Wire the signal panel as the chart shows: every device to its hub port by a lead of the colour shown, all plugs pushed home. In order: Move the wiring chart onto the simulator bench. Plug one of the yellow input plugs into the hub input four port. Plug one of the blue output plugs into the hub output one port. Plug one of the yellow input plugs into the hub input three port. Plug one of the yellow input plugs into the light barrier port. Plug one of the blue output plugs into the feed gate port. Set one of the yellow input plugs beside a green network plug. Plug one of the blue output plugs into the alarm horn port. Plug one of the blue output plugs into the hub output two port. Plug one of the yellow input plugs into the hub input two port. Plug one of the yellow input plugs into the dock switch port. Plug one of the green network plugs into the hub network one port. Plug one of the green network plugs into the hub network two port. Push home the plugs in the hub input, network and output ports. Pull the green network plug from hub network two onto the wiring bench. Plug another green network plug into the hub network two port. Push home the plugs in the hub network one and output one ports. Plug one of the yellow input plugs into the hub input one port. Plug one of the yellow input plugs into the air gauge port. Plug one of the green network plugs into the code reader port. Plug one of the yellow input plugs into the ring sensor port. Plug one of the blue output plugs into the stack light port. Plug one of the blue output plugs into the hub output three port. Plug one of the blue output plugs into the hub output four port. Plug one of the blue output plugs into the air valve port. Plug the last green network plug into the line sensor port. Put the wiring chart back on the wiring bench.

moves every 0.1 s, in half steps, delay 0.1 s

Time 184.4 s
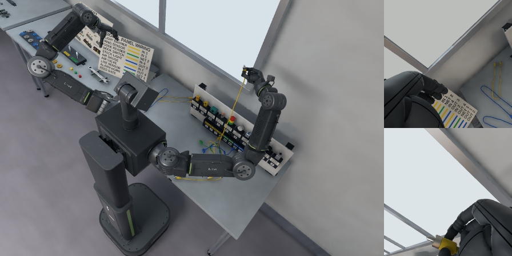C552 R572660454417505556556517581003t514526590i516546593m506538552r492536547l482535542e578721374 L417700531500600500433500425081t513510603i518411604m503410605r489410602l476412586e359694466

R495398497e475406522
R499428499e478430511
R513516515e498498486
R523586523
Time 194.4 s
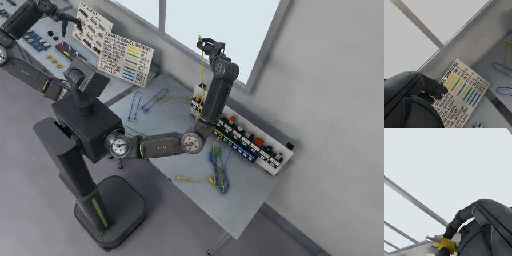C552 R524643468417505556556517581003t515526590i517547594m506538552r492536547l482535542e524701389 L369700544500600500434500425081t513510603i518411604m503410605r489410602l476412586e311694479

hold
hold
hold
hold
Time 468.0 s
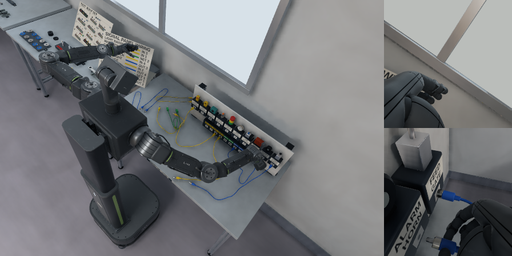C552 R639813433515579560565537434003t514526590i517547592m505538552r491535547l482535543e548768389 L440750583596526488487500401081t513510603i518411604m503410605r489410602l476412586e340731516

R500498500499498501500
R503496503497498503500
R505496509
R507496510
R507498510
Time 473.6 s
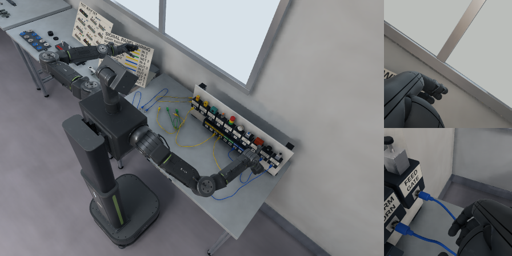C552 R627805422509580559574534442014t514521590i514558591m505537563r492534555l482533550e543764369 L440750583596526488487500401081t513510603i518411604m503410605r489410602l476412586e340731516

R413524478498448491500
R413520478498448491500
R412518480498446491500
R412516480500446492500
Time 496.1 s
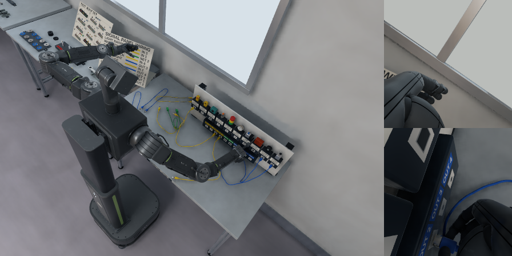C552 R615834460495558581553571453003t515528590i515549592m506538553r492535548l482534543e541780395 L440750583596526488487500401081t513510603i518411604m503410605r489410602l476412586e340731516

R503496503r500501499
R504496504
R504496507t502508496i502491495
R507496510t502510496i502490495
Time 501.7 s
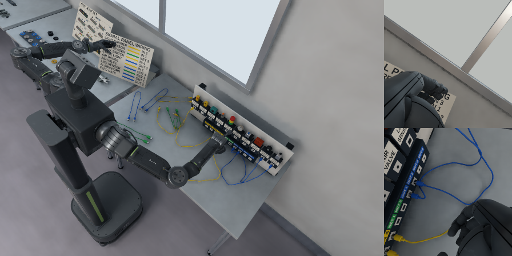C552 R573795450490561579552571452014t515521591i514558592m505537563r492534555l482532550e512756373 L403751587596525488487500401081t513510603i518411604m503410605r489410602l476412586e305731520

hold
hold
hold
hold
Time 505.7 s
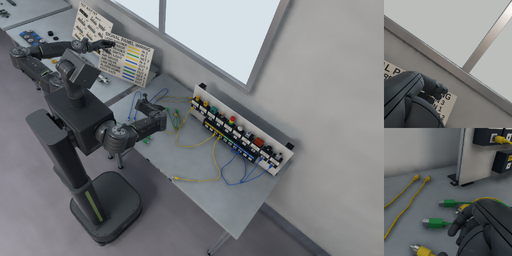C552 R482837543504581558600501492014t515521591i514558592m505537563r492534555l482532550e486765459 L404751587596526488487500401081t513510603i518411604m503410605r489410602l476412586e304730520

hold
hold
R502502496
hold
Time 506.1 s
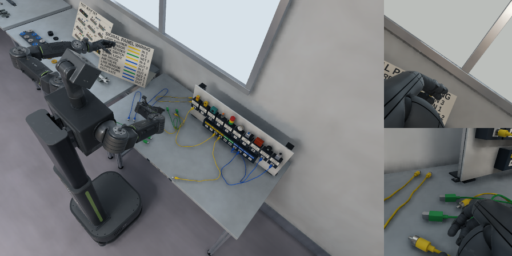C552 R481840542504581558600500493014t515521591i514558592m505537563r492534555l482532550e483770458 L404751587596526487487500401081t513510603i518411604m503410605r489410602l476412586e304730520

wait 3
R503498497
hold
hold
R505502520500502497500
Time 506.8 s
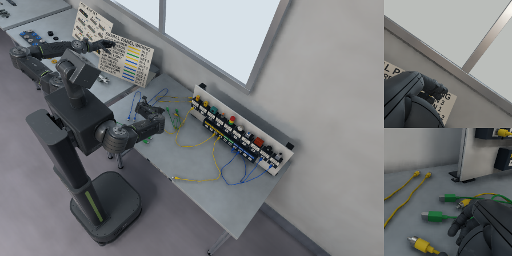C552 R482840542504581558600500493014t515521591i514558592m505537563r492534555l482532550e483770458 L404751587596526487487500401081t513510603i518411604m503410605r489410602l476412586e304730520

R506506543502502493500e441522524
R506514554500502492500e418530528
R506520548500502492500e408534526
R504528531e417530521
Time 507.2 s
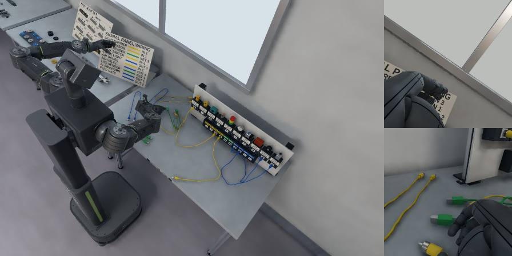C552 R483841548507581559600497492014t515521591i514558592m505537563r492534555l482532550e477772460 L404751587596526488487500401081t513510603i518411604m503410605r489410602l476412586e304730520

R502532517e424524514
R501530507e437520511
R501524501e450514507
R501514499e467510505
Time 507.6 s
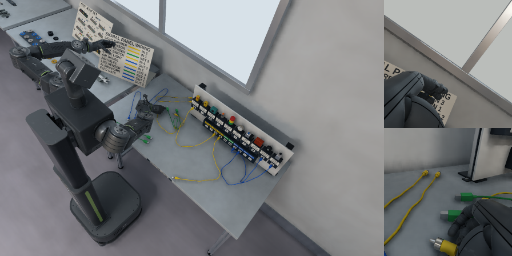C552 R484846552509581558600495492014t515521591i514558592m505537563r492534555l482532550e466776463 L404751587596526488487500401081t513510603i518411604m503410605r489410602l476412586e304730520

hold
Rt499500500m500499500
Rt499503500i500497499
Rt499505501i500495500
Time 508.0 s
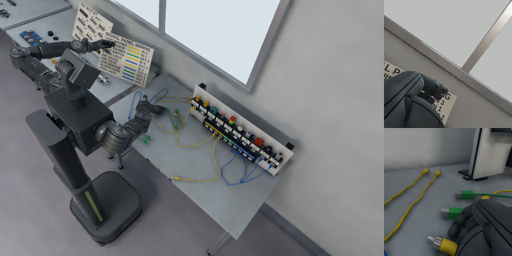C552 R484847552509581558600495492014t515521590i514558592m505537562r492534555l482532550e463777463 L404750587596526487487500401081t513510603i518411604m503410605r489410602l476412586e304730520

Rt499505500i500495500
Rt499499500i501495500
Ri501495500
Ri501495500
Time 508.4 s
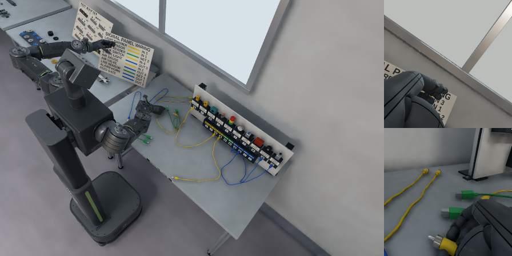C552 R484847552509581558600495492008t516523590i515552592m505536562r492534555l482532550e463777463 L404751587596526488487500401081t513510603i518411604m503410605r489410602l476412586e304730520

R499502496500500500500i500495500
Ri500495500
Ri501495500
Ri501495499
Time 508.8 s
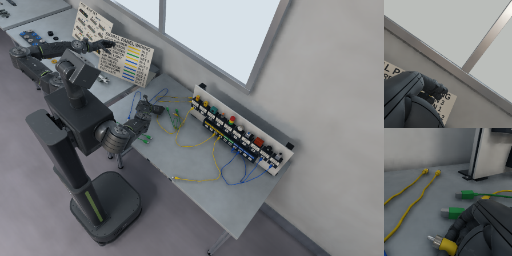C552 R484847552509581558600495492006t516522590i515547592m505536562r492534555l482532550e463777463 L404751587596526487487500401081t513510603i518411604m503410605r489410602l476412586e304730520

Rt499502500i501497498
Rt499506499i501494496m500501499r500500498l500501498
Rt500510497i502491494m500500497
Rt500511496i502490493r500500497l501500498
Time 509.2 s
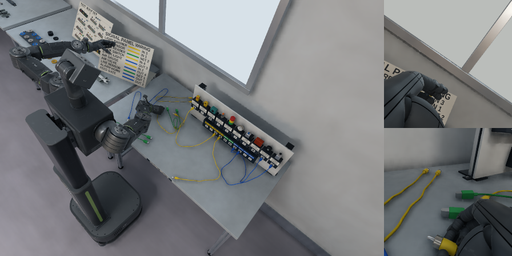C552 R483847552509581558600495492004t516524590i516545592m505537561r492534554l482533549e463777463 L404750587596526487487500401081t513510603i518411604m503410605r489410602l476412586e304730520

Ri503489494m500500497l501500498
Rm500500497r500500498
Rt500510496r500500498l500500498
Ri503488493m500500497r500500498l500500498
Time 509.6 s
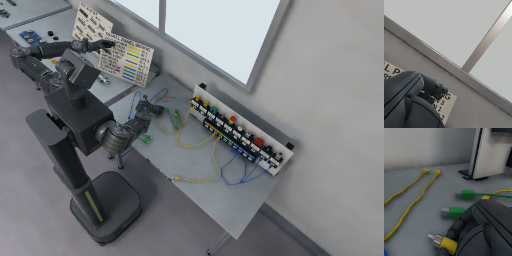C552 R484847552509581558600495492003t516525590i516545592m505537557r492534552l483533547e463777463 L404750587596526487487500401081t513510603i518411604m503410605r489410602l476412586e304730520

hold
Rm500500498r500500498l500500498
hold
Rm500501498r500501498l500501499
hold
Rt500508497i502490495
R500498497t500503499i501497498m500499501
R500494497t500499500i500501500m500499501r500499501l500499500
Rt500498500
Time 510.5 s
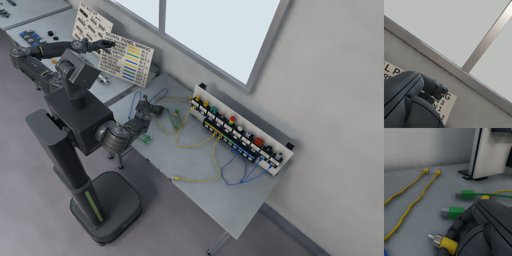C552 R483847552509581558600495492003t516525590i516546592m505537553r492534548l482534544e463777463 L404750587596526487487500401081t513510603i518411604m503410605r489410602l476412586e304730520

Rt500498500i500501500
Rt500497499i500502499
Rt499496500i499506499m500500502r500500501l500500501
Ri499508499m500500505r500500503l501499502
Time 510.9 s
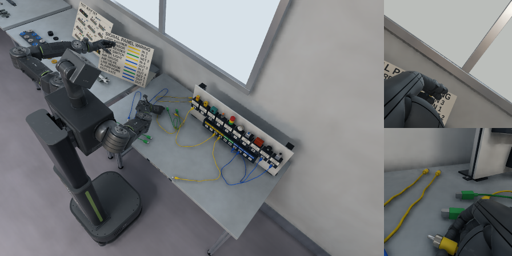C552 R483847552509581558600495492007t516523590i516548593m505537554r492533549l482533544e464777463 L404751587596526487487500401081t513510603i518411604m503410605r489410602l476412586e304730520

Rt498503501i500496500m500500508r499500506l500500506
Rt499505500i501495500l500500505
Rt500505500
Rt500505499i501494499e493506498
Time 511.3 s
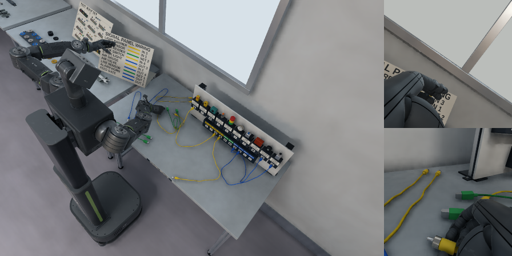C552 R483847552509581558600495492007t514523591i515549592m505536561r492533554l482533549e464777463 L404751587596526487487500401081t513510603i518411604m503410605r489410602l476412586e304730520

Rt500501499i500498499
Rt500505497i501494496m500500499r500501499l500500499
Rt501510496i502490494m500500497r500500497l500500498
Rt501511495i502489494l501500498
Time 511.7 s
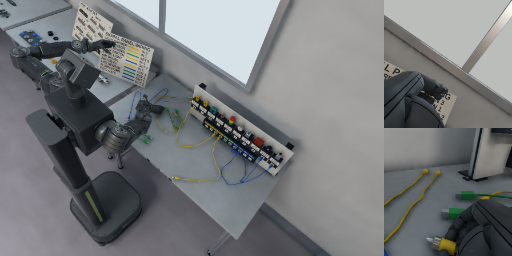C552 R483847552509581558600495492004t514524590i516547592m505536562r491533555l482533550e463778463 L404751587596526487487500401081t513510603i518411604m503410605r489410602l476412586e304730520

Rm500500497r500500498l501501498
Rt501511495m500500497r500500498l501501498
Rr500500498
Rm500500497r500500498l500500498
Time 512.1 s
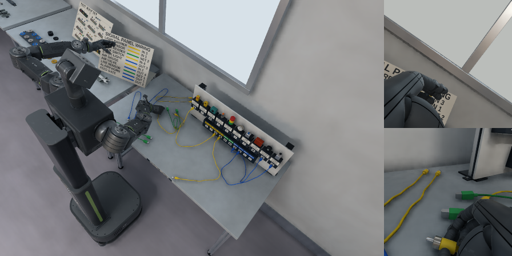C552 R484847552509581558600495492003t514526590i516546592m505537558r491534552l482534547e463778462 L404751587596526487487500401081t513510603i518411604m503410605r489410602l476412586e304730520

hold
Rm500500498r500501498l500500498
hold
Rm500501498r500501498l500501498
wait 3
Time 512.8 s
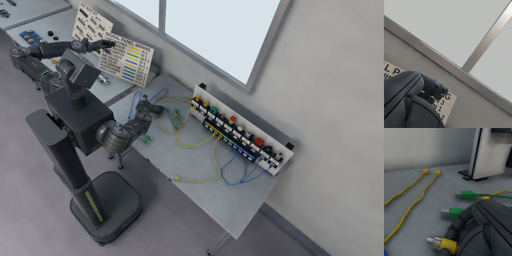C552 R483847552509581558600495492003t514526590i516546592m505538553r492535548l482535543e463778462 L404751587596526487487500401081t513510603i518411604m503410605r489410602l476412586e304730520

Rr500501499
R499496496
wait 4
R503482495
R510462491e541502482
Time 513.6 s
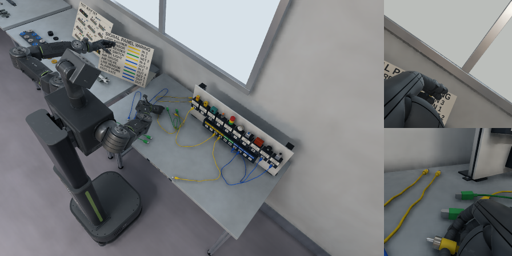C552 R483847552509581558600495492003t514526590i516546592m505538553r492535547l482535543e464778462 L404751587596526487487500401081t513510603i518411604m503410605r489410602l476412586e304730520

R531430480e584498465
R551404467500502500500e610490452
R563382457500506500500e617476448
R563370454501512501500e610460455
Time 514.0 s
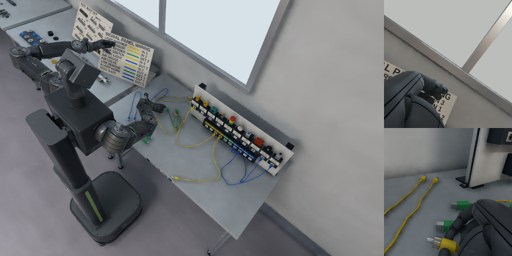C552 R486839550509581558600495492003t514526590i516546592m505538553r492535547l482535543e474778458 L404751587596526487487500401081t513510603i518411604m503410605r489410602l476412586e304730520

R550372457503514503500e604410484
R543382461501514501500e594358512
R540388461500516503500e581320527
R549386453497520503500e562306525
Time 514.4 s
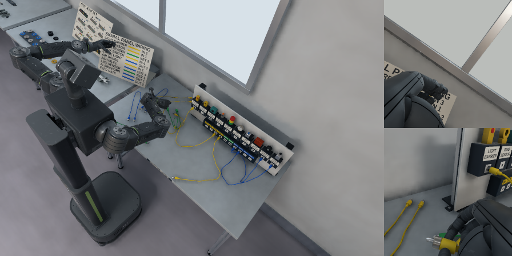C552 R495820544511580559599496486003t514526590i516546592m505538553r492535547l482535543e491767454 L404750587596526487487500401081t513510603i518411604m503410605r489410602l476412586e304731520

R560380444496524504500e551312508
R576386429496526504500e549336483
R588404418496526504500e547370460
R601436406497526505500e551412440
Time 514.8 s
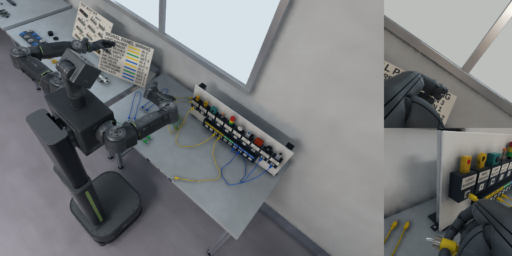C552 R502803538516580557597498476003t514526590i516546592m505538553r492535547l482535543e500740455 L404751587596526487487500401081t513510603i518411604m503410605r489410602l476412586e304731520

R610464401498524504500e555446424
R616484396498524504500e556472415
R618492394500524503500e553484409
R616496393500524503500e547490409
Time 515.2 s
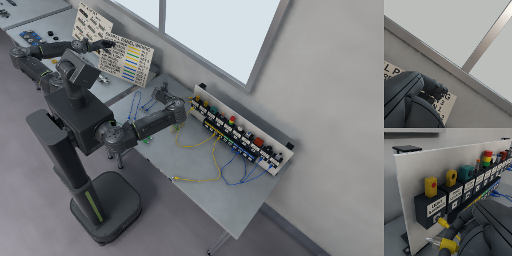C552 R518795524521581554593499464003t514526590i516547592m505538553r492535547l482535543e509728445 L404750587596526487487500401081t513510603i518411604m503410605r489410602l476412586e304731520

R615500394501522504500e542492409
R615510394501522504500e536498411
R610526398501524504500e530516419
R600554408500524503500e522536440
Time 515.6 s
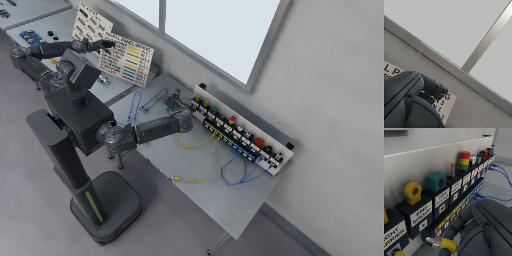C552 R536796508526581552588501453003t514526590i516547592m505538553r492535547l482535543e516727430 L404750587596526487487500401081t513510603i518411604m503410605r489410602l476412586e304731520

R586584420500524503500
R572610433500524503500
R563626441500524503500e498590491
R558634448503524503500e490600498
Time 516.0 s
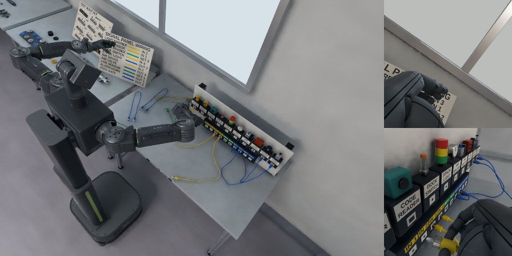C552 R550806495531582548582503443003t514526590i516547592m505538553r492535547l482535543e518733422 L404750587596526487487500401081t513510603i518411604m503410605r489410602l476412586e304731520

R555630456503522503500e484606503
R554610476501516501500e478592520
R551586500501510501500e471582531
R548558524e468568548
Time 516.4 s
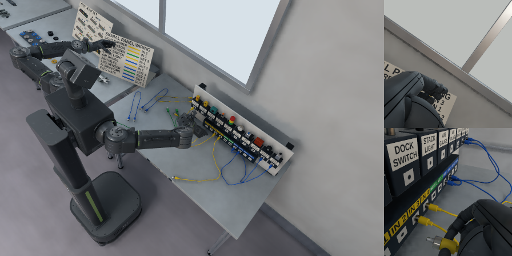C552 R559825489534582545575505434003t514526590i516547592m505538553r492535547l482535543e517748423 L404750587596526488487500401081t513510603i518411604m503410605r489410602l476412586e304731520

R542540535
R535526536501502499500
R525516528
R515508519
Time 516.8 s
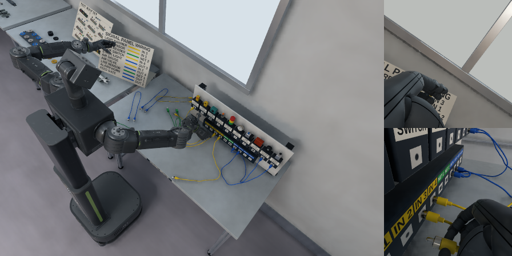C552 R567834492535582544573506432003t514526590i516547592m505538553r492535547l482535543e512757429 L404750587596526488487500401081t513510603i518411604m503410605r489410602l476412586e304731520

hold
hold
hold
hold
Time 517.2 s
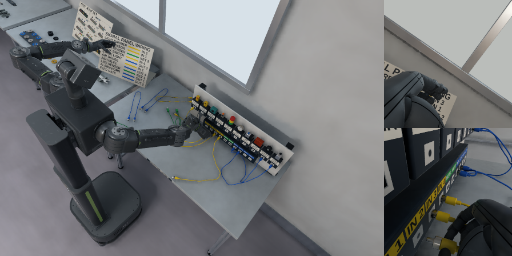C552 R569835495536582545573506432003t514526590i516547592m505538553r492535547l482535543e510759433 L404750587596526487487500401081t513510603i518411604m503410605r489410602l476412586e304731520

hold
hold
hold
R499500499
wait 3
R506498500499500501500
R510498502
R511498506
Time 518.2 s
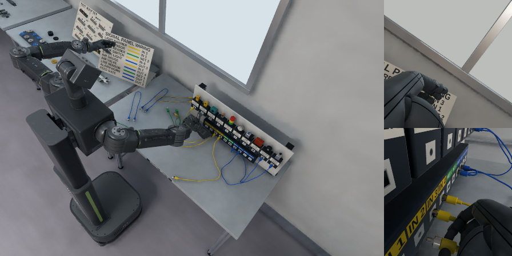C552 R569835495536582545573505432003t514526590i516547592m505538553r492535547l482535543e510759433 L404750587596526487487500401081t513510603i518411604m503410605r489410602l476412586e304731520

R510498508
R510498508
R510498508
hold
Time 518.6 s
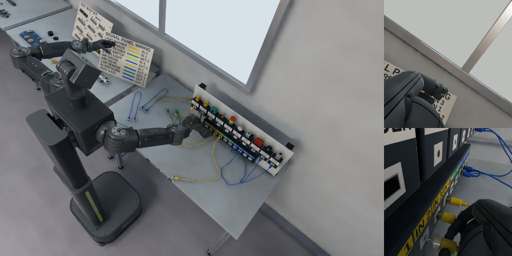C552 R570835497535583544573505432003t514526590i516546592m505538553r492535547l482535543e508760436 L404750587596526488487500401081t513510603i518411604m503410605r489410602l476412586e304731520

hold
hold
hold
hold
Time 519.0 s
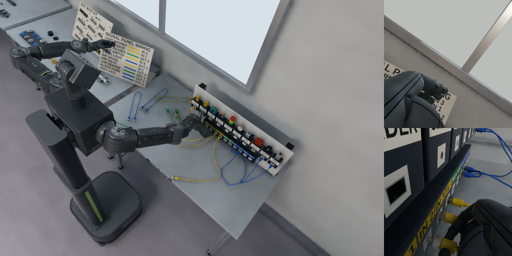C552 R571835497536583544572505431003t514526590i516546592m505538553r492535547l482535543e507761437 L404750587596526487487500401081t513510603i518411604m503410605r489410602l476412586e304731520

hold
hold
R501496501
R498494504
R498492504
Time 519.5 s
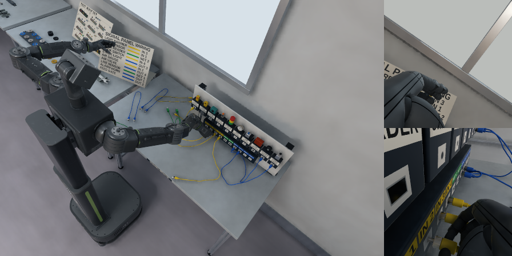C552 R571835497536583544572505431003t514526590i516547592m505538553r492535547l482535543e507761437 L404750587596526487487500401081t513510603i518411604m503410605r489410602l476412586e304731520

R497494503
hold
hold
hold
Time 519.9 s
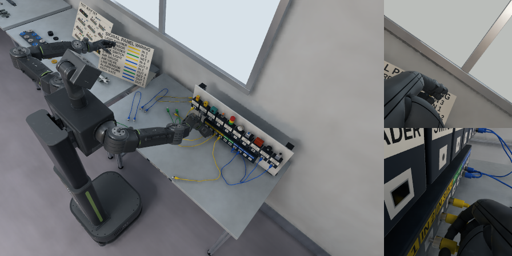C552 R571834498535583544572506431003t514526590i516547592m505538553r492535547l482535543e508760437 L404750587596526487487500401081t513510603i518411604m503410605r489410602l476412586e304731520

hold
R497496503499502499500t502512495i503487492r500501500
R497496505497502500500t502515493i503484490
hold
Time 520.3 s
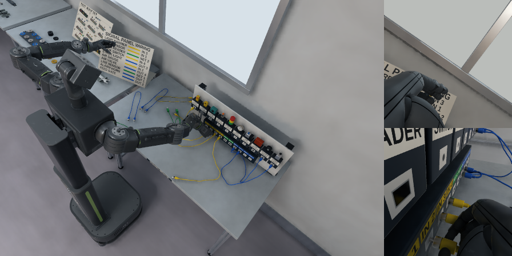C552 R570834498536583544572505431003t514526590i515547592m505538553r492536547l482535543e508760437 L404750587596526487487500401081t513510603i518411604m503410605r489410602l476412586e304731520

R500496508499502501500
R501496510
R502496511
R504496513
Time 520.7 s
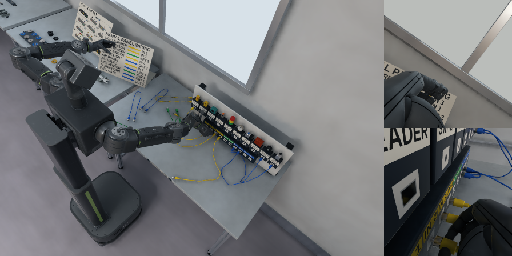C552 R571834498536583542571505430003t514527590i515547592m505538553r492536547l482535543e506760439 L404750587596526488487500401081t513510603i518411604m503410605r489410602l476412586e304731520

R505496514
R506498516
R508498517
R505498514
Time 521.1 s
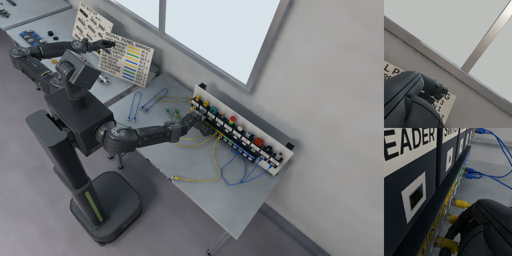C552 R571834499536583542571505430002t514527590i515547592m505538553r492536547l482535543e505761441 L404750587596526488487500401081t513510603i518411604m503410605r489410602l476412586e304731520

hold
hold
hold
hold
R498498507t502507498i502491495
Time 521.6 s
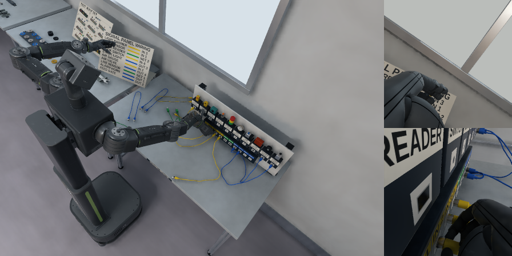C552 R572834500536583542571505430002t512528589i515548592m505538553r492536547l482535543e503762442 L404750587596526488487500401081t513510603i518411604m503410605r489410602l476412586e304731520

R498498504500500500500t501500500i500499500
R497498503t500499500i499500500
R496498498t500498500i499500500
R495498494t500497500i500500499
Rt500497500i500501499
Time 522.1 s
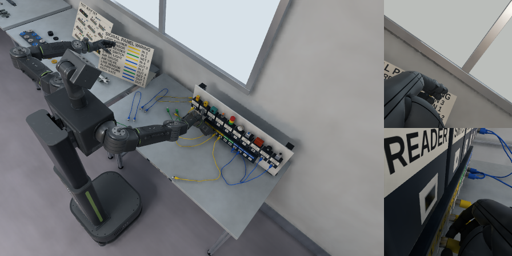C552 R572834501536583542571505430005t512527589i515551594m505538553r492536547l482535543e504762442 L404751587596526488487500401081t513510603i518411604m503410605r489410602l476412586e304731520

R496498493t501496500i500505498m500499503r500498502l500500502
Rt502499501i500505498m500499506r500499503l500499503
Rt502500501m500499506r500498505l500498505
R500496494m500500505r500499504
